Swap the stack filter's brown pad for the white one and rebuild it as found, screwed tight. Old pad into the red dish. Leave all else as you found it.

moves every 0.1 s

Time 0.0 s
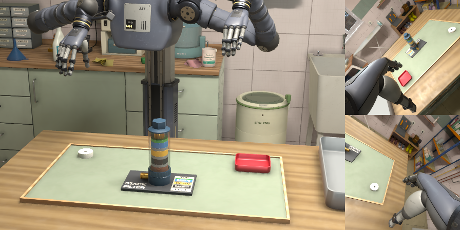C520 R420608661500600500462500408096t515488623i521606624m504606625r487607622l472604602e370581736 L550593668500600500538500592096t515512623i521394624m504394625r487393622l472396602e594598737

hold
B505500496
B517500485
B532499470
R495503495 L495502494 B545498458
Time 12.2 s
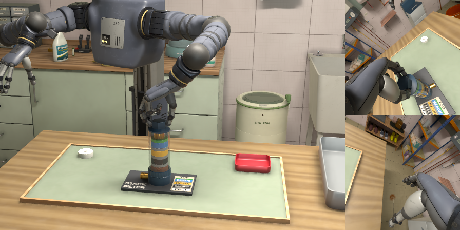C520 R373620645500600500442500419096t515488623i521606624m504606625r487607622l472604602e342592729 L491628582500600500599500486035t515479624i524429626m506428625r490459566l478461559e536574649

L500500500500501500500t499500500i500506500m500505500
Lt500498499i500503499m500501499
Lt501482495i499510497m500508497r500500498l501500499
Lt503466489i498516495m500514494r500500497l501500497
Lt504459483i497521493m499518492r500500497
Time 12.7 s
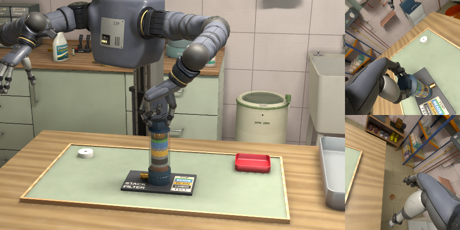C520 R373620645500600500442500419096t515488623i521606624m504606625r487607622l472604602e342592729 L491628582500600500599500485031t516477624i524432625m506431625r490460565l479461558e535574649

Lt504460484r500500497l501500497
L500502500i497522492m499519492r500500497
L500504500500498500500r500500497l501499498
L500504500500489500500r500500497l500500498
L500504499500478499500
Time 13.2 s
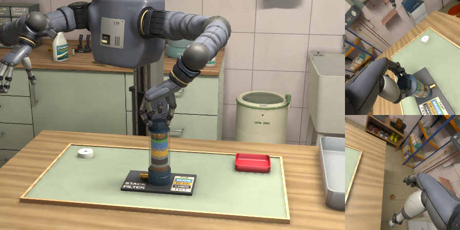C520 R373620645500600500442500418096t515488623i521606624m504606625r487607622l472604602e342592729 L491628582500600500600500492029t513476624i525433625m506431625r491460560l479460554e537575651

L501505499500465499500t507460483i496521493r500499497l500500498
L501504499500456500500
L501504498500454501500t514460483i497519494m498522492
L502504497500456500500m498522491r499499499l500499499
L502504498500459500500
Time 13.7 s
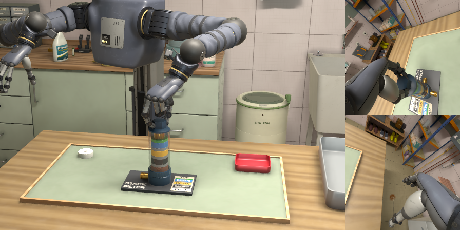C520 R373620645500600500442500419096t515488623i521606624m504606625r487607622l472604602e342592729 L490628582500600500580500559029t513476624i525433625m506431625r490459557l479460552e552578662

L501504500500465500500i496521492m499520492r499499499l500499499
L501504501500473500500
L501504500500484500500
Li497524492r500498499l500499499
L501504501
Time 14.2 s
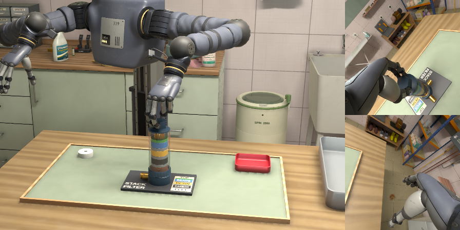C520 R373620645500600500442500418096t515488623i521606624m504606625r487607622l472604602e342592729 L491628581499600499551501586029t518475624i524431625m505432625r490458556l478459551e554579664

hold
R500500500 Lt503464485i496522492m501517493
L501501501t502468488i496519493m501515494
L501499501501496499500t501472490i496518494m501513495
L501499501501481499500t501474492i497517495m500512496
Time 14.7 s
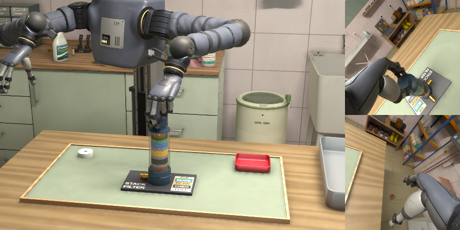C520 R373620645500600500442500419096t515488623i521606624m504606625r487607622l472604602e342592729 L491628581500600500549500587029t518475624i524431625m506432625r490457556l478458550e554579664

L501499502500465500500t501476492i497516495m500511496
L501499502500456500500t501477493i498516496
L501500502500452500500t501478494i498515496m500511496e482488484
L500500502500448499500t500479494
L500499502500445499500
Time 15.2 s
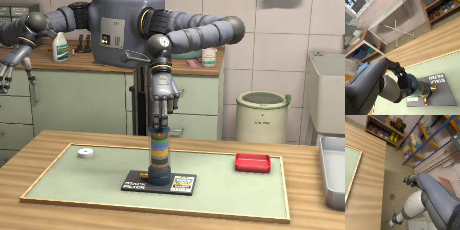C520 R373620645500600500442500419096t515488623i521606624m504606625r487607622l472604602e342592729 L491628581499600500474500596030t517475624i525430626m506431625r490457556l478458550e547574658

L500500502500443499500t500480494
L500499502500443500500m500511497e454487472
L500500503501443500500e451486475
L500499503501443499500t500480495m500510497
L500499503501443499500
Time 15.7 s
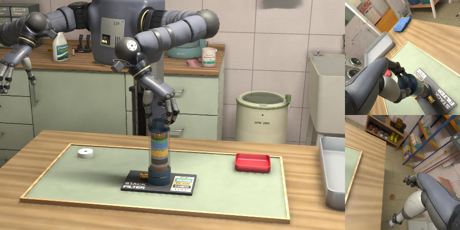C520 R373620645500600500442500418096t515488623i521606624m504606625r487607622l472604602e342592729 L491628581500600499403500526030t517476624i525431626m506431625r490457556l478458550e524568644

L500499503501444500500e455505485
L499500503501448500500
L499500503501455500500e460501492
L498500503500471500500t499479494i498513497m500509497
L498499502500488500500
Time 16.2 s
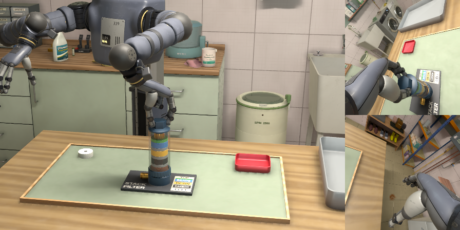C520 R373620645500600500442500418096t515488623i521606624m504606625r487607622l472604602e342592729 L491628581500600500416500446030t517477624i524432625m506432625r490457556l478458550e504570639

hold
hold
L500499501500500500500
hold
hold
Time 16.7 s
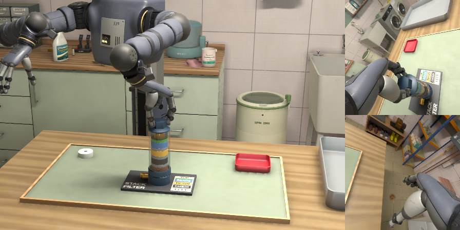C520 R373620645500600500442500419096t515488623i521606624m504606625r487607622l472604602e342592729 L492627581500600500417500444030t516477624i525432626m506432625r490457556l478458550e503570639

hold
L500499501
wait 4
L498500502t500488497i498507498m500505498
L497500502500501500500t500499500i500501500m500501500
Lt500501500i500499500m500499500
Lt499502500i500498500m500497500
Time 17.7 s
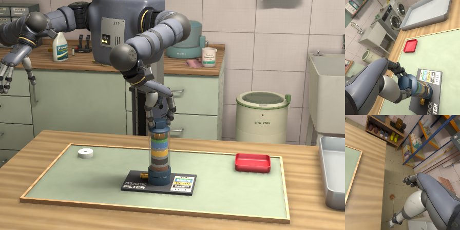C520 R373620645500600500442500418096t515488623i521606624m504606625r487607622l472604602e342592729 L492627581500600500417500444033t517479625i525431626m506431625r490457556l478458550e503570639

Lt499503500i500496500m500496500
L499500501500501500500t499506500i500491500m500493500r500501502l500501501
L500500501500510500500t499505500i499492500m500494500r500502504l500501503
L500499500500523500500i499496500r500503505l501502506e517488505
L501499500500539500500m500498500r500501506l500500504
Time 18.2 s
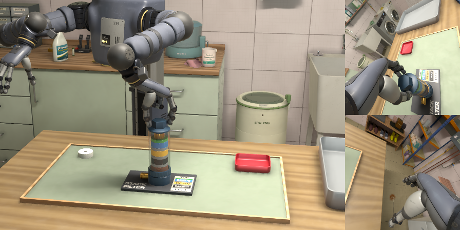C520 R373620645500600500442500419096t515488623i521606624m504606625r487607622l472604602e342592729 L491628581500600500409500459047t516485624i524421626m506423625r490459559l478460554e507568639

L501499500500550500500l500500502
L501500501500554500500r500499503l500500502e544490515
L500500500500555500500t500499500r500500502
L499501501500556500500r500500502e550510520
L499500501500556500500l500500502
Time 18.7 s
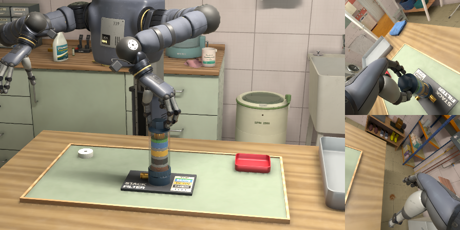C520 R373620645500600500442500418096t515488623i521606624m504606625r487607622l472604602e342592729 L491628581500600500415500553047t515484624i524422626m506422625r490459565l478460557e530566647

L500500500500555500500r500501501
L500499500500555501500l501500501
L500500501500554501500
L501500500500552500500l501501501
L501500500500547500500
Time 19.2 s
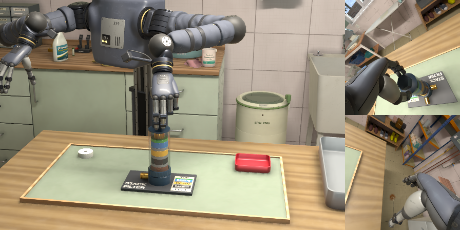C520 R373620645500600500442500419096t515488623i521606624m504606625r487607622l472604602e342592729 L491627582501600500500500600047t515484624i524422626m506422625r490460566l479460559e551576661

L500500499500543501500
L500500499500542501500
L500500499500541501500
L501500500500540500500
L501500500500540500500
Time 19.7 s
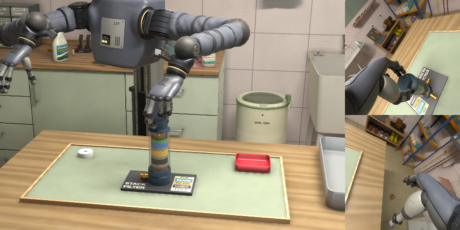C520 R373620645500600500442500419096t515488623i521606624m504606625r487607622l472604602e342592729 L491628581500600500570500572047t515484624i524422626m506422625r490460566l479461560e553578663

L500500500500542500500
L499499500500543500500
L499500500500547500500
L499500500500552500500
L498500500500548501500
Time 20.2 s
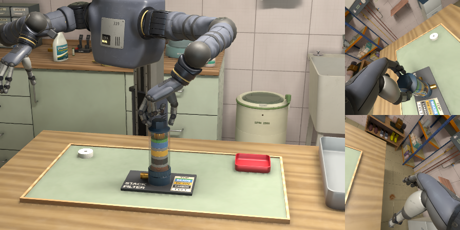C520 R373620645500600500442500419096t515488623i521606624m504606625r487607622l472604602e342592729 L492628581500600500600500496047t515484624i524422626m506422625r490460566l479461560e538576651

L498500500500537501500t500498500i500503499m500502500
L500500500500522500500t500495500i500506499m500505500
L501499501500509499500
Lt499495500i500504500m500505500
Lt499496500i500504500m500505500
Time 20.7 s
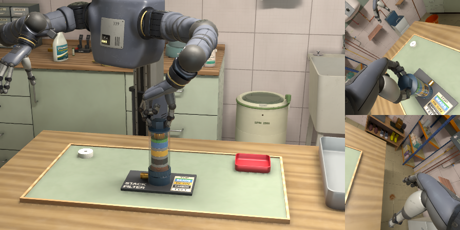C520 R373620645500600500442500419096t515488623i521606624m504606625r487607622l472604602e342592729 L491627581500600500592500460037t515479625i524428625m506427625r490460566l479461560e525576644

Lt500496500i500504500m500505500
Lt500495500i500499500m500500499
L500500499500491500500t500495499i500501500m500502499
L501500500499480500500t501486497i499505499m500506498r500499498l500500498e528496513
L501500500499465500500t502479494i499510498m500511497r500500497
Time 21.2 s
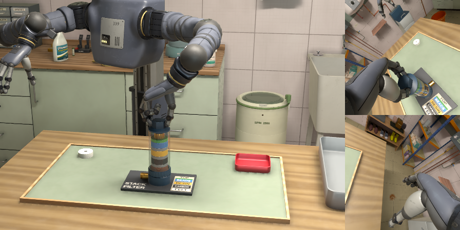C520 R373620645500600500442500418096t515488623i521606624m504606625r487607622l472604602e342592729 L491627581500600500596500473032t515476624i524429625m507429625r490460565l479461559e531576647

L501500500500453500500i499510498m499512497r500500497l501500497
L501500500500449501500t502479494i499511497m499513496r500500497
L500500501500452501500r500500497l501499497
L500500500500455500500i499510498r500500497
L500500500500456500500r500500497l500500498
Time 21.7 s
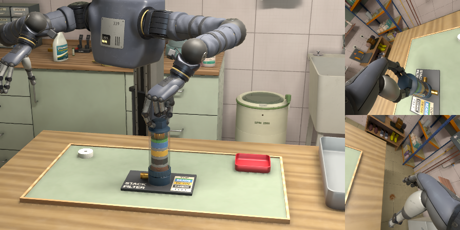C520 R373620645500600500442500419096t515488623i521606624m504606625r487607622l472604602e342592729 L491627581500600501583500555031t514475624i524431625m506429625r490460561l479460555e551578661

L500500500499457500500r500499497l500500498
L500500500500458500500
L500500500500458500500
L500500500500458500500r500499498l500499498e493495494
L500500500500454500500
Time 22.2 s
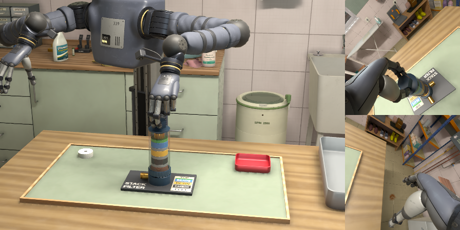C520 R373620645500600500442500419096t515488623i521606624m504606625r487607622l472604602e342592729 L491627581500600500521500598031t515475624i524431625m506429625r490459558l479460553e553578663

L500500500500449500500e477485480
L500500500500446500500r499499499l500499499
L500500499501444500500
L500500500501444500500
L500500500501444499500
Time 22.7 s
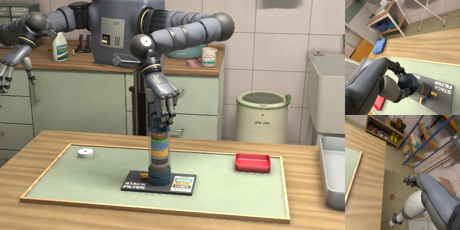C520 R373620645500600500442500419096t515488623i521606624m504606625r487607622l472604602e342592729 L491627581499600500431500572031t514476624i524431625m506430625r490458556l478458551e537571651

L500500500501443499500e449490475
L500500500500443500500
L500500500500443500500
L500500500501444500500
L500500500501452500500e457501490
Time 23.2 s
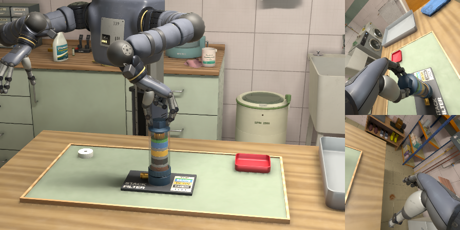C520 R373620645500600500442500419096t515488623i521606624m504606625r487607622l472604602e342592729 L491627581500600500403500477031t514476624i524431625m506430625r490458556l478458551e512571640

L500500500501464500500e465496495
L500500500500478500500
Lt504478494r500499500e490498499
hold
hold
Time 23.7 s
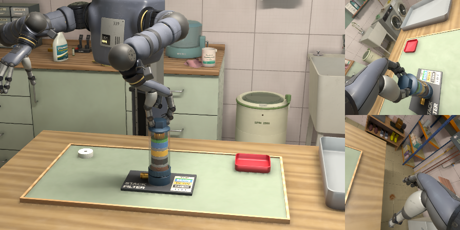C520 R373620645500600500442500418096t515488623i521606624m504606625r487607622l472604602e342592729 L491627581500600500417500444031t515476624i524431625m506430625r490457556l478458551e502570639

Lt503480495i499508498m499510497
Lt501491498i499504499m500505499
Lt500501500i500499500m500499500
Lt500502500i500498500m500498500
L500500500t500503500i500497500m500497500
L500500500500502500500t500503500i500496500m500496500
L500500500500514500500t500506500i500494500m500494500r500501502l500501501
L500500500500528500500m500496500r500500504l501502505
